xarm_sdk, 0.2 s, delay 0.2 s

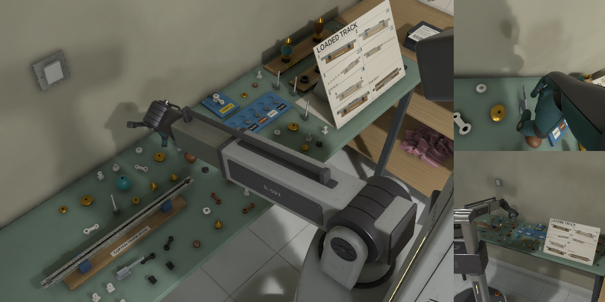R 681 -309 85, -1 -1 -100, 32 -95 1, 13, tips 17 25 104, 17 70 105, 7 36 87, -8 31 79, -18 33 71. Base. Camera 94 598 1203, 26 -62 -74, -92 -39 0
arm.set_servo_cartesian([680.6, -309.0, 84.8, 179.6, 0.9, 18.5])
arm.set_gripper_position(118)
arm.move_thumb(17.2, 25.1, 103.7)
arm.move_index(17.4, 70.2, 105.0)
arm.move_middle(6.5, 35.9, 86.6)
arm.move_ring(-8.5, 31.0, 78.6)
arm.move_little(-18.4, 32.6, 70.7)
base.move(0.0, 0.0, 0.0)

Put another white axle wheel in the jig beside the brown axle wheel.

arm.set_servo_cartesian([747.7, -237.8, 77.4, 179.9, 0.7, 17.5])
arm.set_gripper_position(131)
arm.move_thumb(17.2, 24.1, 103.7)
arm.move_index(17.4, 71.0, 105.0)
arm.move_middle(6.2, 35.8, 86.9)
arm.move_ring(-8.5, 30.9, 78.2)
arm.move_little(-18.2, 32.9, 71.2)
base.move(0.1, 0.1, 0.0)
